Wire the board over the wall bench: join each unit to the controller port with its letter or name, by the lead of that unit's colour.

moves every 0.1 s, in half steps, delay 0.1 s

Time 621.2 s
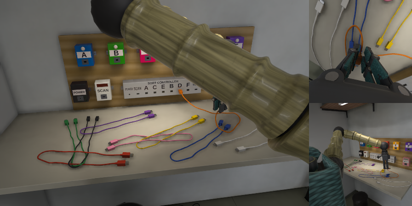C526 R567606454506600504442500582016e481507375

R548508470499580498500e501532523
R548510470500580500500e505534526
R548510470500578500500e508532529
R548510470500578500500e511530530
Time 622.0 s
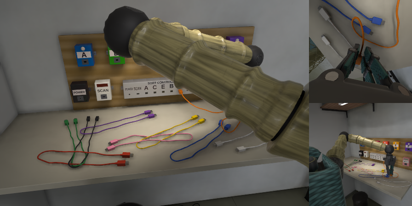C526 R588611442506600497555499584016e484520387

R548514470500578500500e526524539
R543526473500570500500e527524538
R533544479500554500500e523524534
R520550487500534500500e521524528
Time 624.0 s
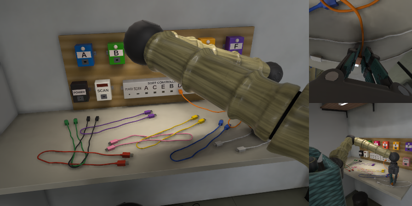C526 R601624435502600494597500526022e492529400

hold
hold
hold
R500486500
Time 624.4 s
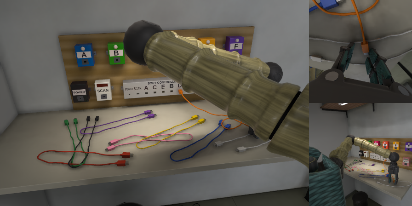C526 R601624435502600494597500526042e492529399

R500464500500498500500
R485450506500484500500e482490479
R461446517499462498500
R440454528497444499500
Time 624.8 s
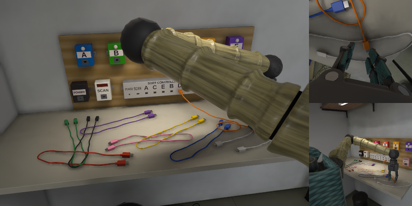C526 R598616436502600494594500534042e490527397

R428468535497432499500e462480447
R425480539497426499500e461484445
R423482540499424498500e463482444
R423480538499424498500e468478446
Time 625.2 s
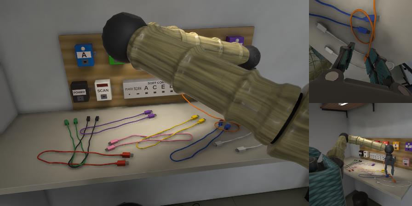C526 R583610444507600494565500576042e482523385

R423480538499424498500e471478449
R423482540499424498500e478478455
R423482540499426498500e481478456
R423482540501426497500e484476457
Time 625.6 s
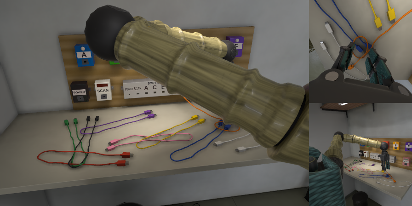C526 R566606453511599499512500599042e475518374

R423480538501424497500e488474462
R424480537502426499500e492472466
R426482536502428499500e496472471
R438486533502440499500
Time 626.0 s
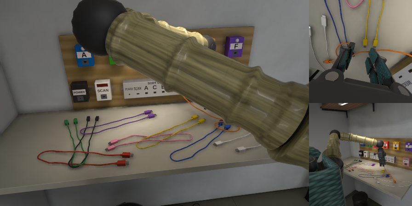C526 R547602462512599506451500587042e472512364

R454488524502456499500
R473492514502472499500
R488496503
hold
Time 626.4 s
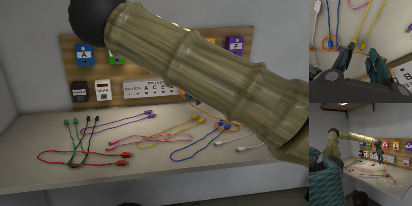C526 R540600466511599510433500574042e473508362

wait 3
R502498499
hold
hold
R501498497
hold
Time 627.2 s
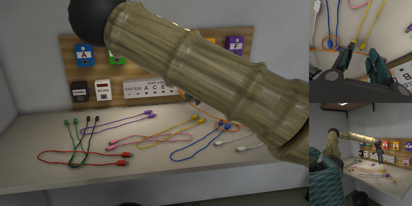C526 R540600466511599510433500574042e473508362

hold
R498516501500504500488e496516506
R495536504500508500500e494528511
R492558508500510500500e495536518
R491568508500512500500e495538519
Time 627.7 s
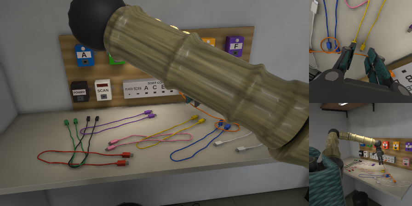C526 R540604466511599509435500576030e472511363

R491566508500512500500e495540519
R493560505501510502500e497536519
R496550502501506502500e497530514
R497540499
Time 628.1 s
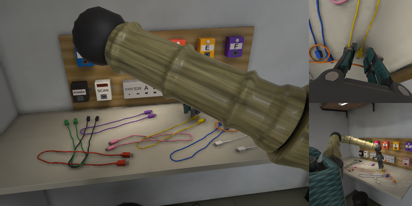C526 R538619468512599508442500581030e471520368

R499526498
R501514497
hold
hold
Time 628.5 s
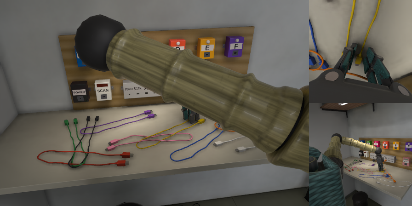C526 R538625468511599508443500582030e471523369

R500500500
hold
R500500500500500500470
hold
hold
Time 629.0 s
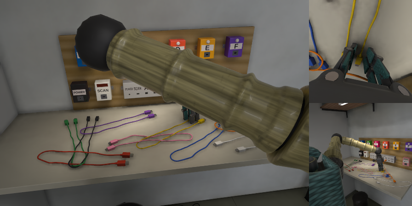C526 R538626468511599508443500582016e471523369

R501500497
R501496497
R501478497
R500454500e500482489
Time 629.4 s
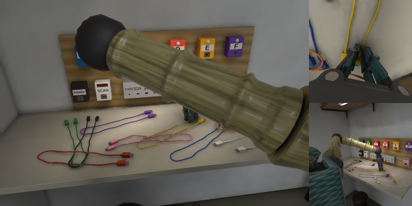C526 R538625468511599508443500582016e471522369

R502430499e499474483
R501416497e499468478
R499412498e501462478
R494416502499492498500e504462479
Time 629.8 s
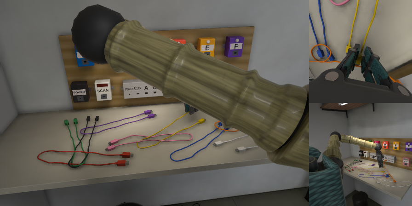C526 R538610468511599508443500582016e471515365

R473434514500468500500e507460482
R450456526500444500500e512460486
R438478533500430500500e515460494
R436494534502426499500e515466500
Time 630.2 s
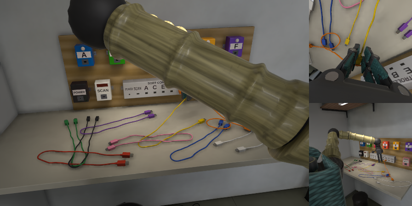C526 R530597472509599511421500562016e474506362

R435500532503426501500e519466505
R435502532501428502500e523470512
R440512537500432500500e524480525
R448526540500440500500e522490532
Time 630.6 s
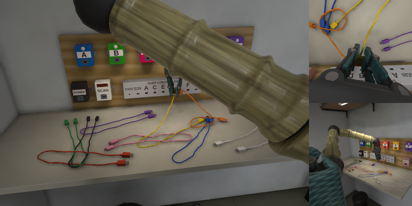C526 R518598478503599513402500518016e477501363

R466536532501462502500e516504532
R485536522501484502500
R497520512
R498504505
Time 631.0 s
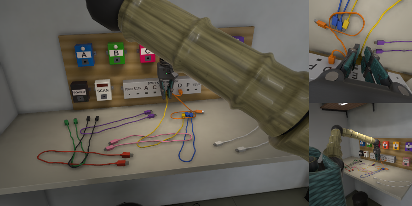C526 R510605486499599513401501488016e480502370

R499496503
hold
hold
hold
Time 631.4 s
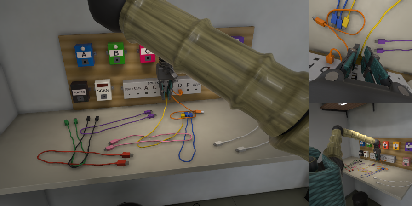C526 R510606487499599513401500488016e480503371

hold
hold
R501500502
R500500504
R499500507
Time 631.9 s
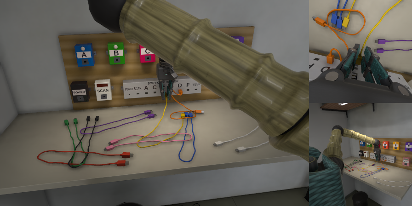C526 R510606487499599514401500488016e481503371

R499500507
R499500507
R499500507
R499500507
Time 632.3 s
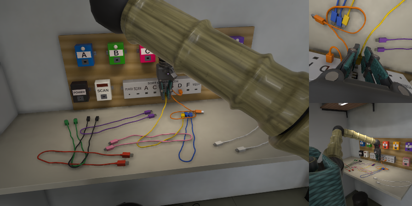C526 R509606489499599513401500488016e481504373

R500498509
R500498509
R500498509
R500498511503500501500
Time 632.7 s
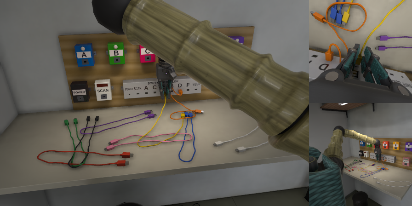C526 R509606491499599513401500488016e482504374

R499500513
R499500513e499510507
R499500513
R499500518
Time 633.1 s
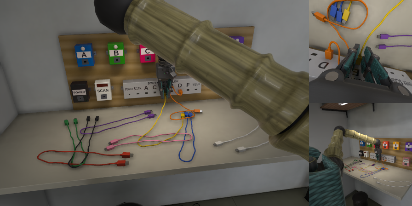C526 R509606492498599513401500488016e482505376

R498500520
R499500522
R498500520
R501502502503500501500
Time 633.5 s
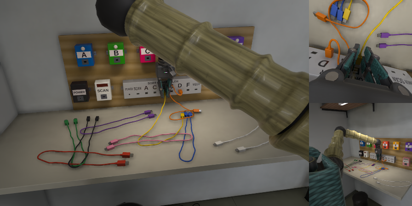C526 R509606493498599512401500488016e483506377

R500502500504500500500
hold
hold
hold
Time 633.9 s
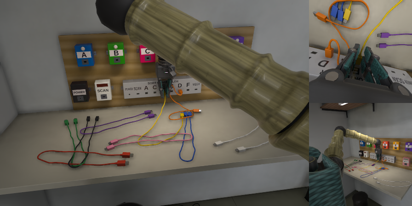C526 R509606493498599513401500487016e483505377

hold
R503500501502500499500
R502500499
hold
R502500499
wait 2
R502500499502500499526
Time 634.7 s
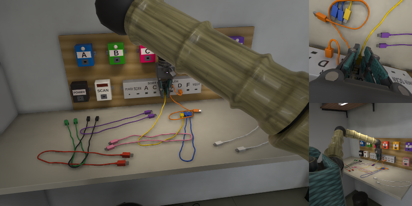C526 R509606493498599513401500487016e483505376

hold
hold
hold
R501486493
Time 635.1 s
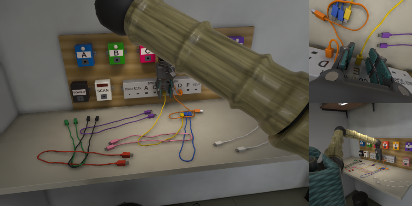C526 R509606493499599514401500487042e482505376

R502468488
R503450481e499474477
R503440477e496472471
R504438468500504500500e493472464
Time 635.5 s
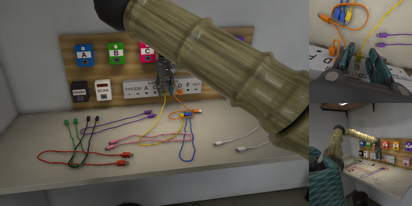C526 R509601491498599514401500487042e482501373

R508442457498514501500e490472456
R518458436498530501500e477482442
R527478406498552501500e460498423
R533494390497568499500e453512416
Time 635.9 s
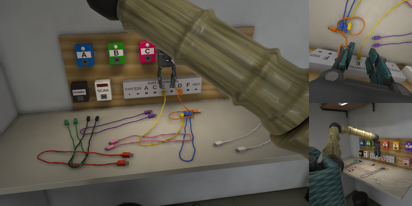C526 R511589482499599514400499499042e480496363

R538502386496574500500e454520420
R548510399496574502500e462528438
R558522418496576502500e472534466
R570532455494576501500e482542508
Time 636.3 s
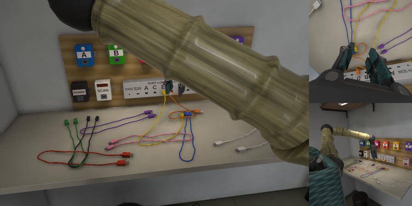C526 R522590457505599511417498555042e469501345

R575542498494576502500e495550554
R570544542496576502500e509554586
R552536575496576502500e519556601
R532522595499574503500e527556604
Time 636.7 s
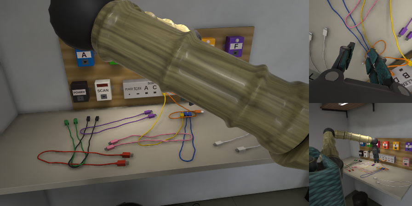C526 R536598460508600504460499592042e471512361

R521514604501570502500e535552600
R514508594501560502500e534544583
R509506570501544502500e528532560
R502502540503524503500e517516534
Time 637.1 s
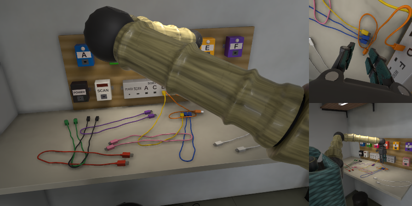C526 R540601478508600499504500600042e476520376

R501498513503510501500
hold
hold
R499492492
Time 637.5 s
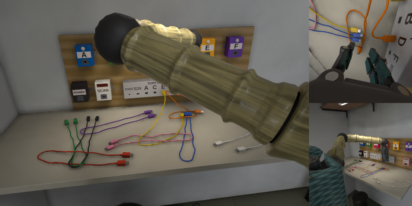C526 R541602485507600499515500599042e478522380

hold
hold
hold
hold
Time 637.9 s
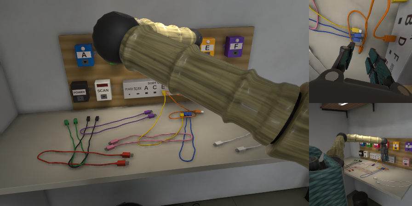C526 R540600483507600500515499599042e478522380

R500508509
hold
hold
hold
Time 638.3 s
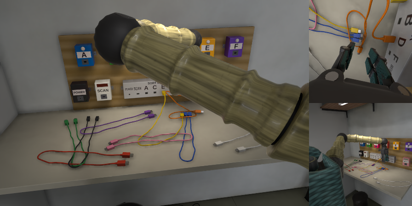C526 R540602485507600499515500599042e478523381

hold
R502520488
R503546488501502502500
R502556490501504502500e501528513
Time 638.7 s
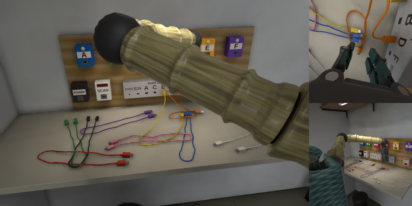C526 R540603484507600499515500599042e478523380

R504550494500504500500e498532510
R504534498
R501512502500502500500
hold
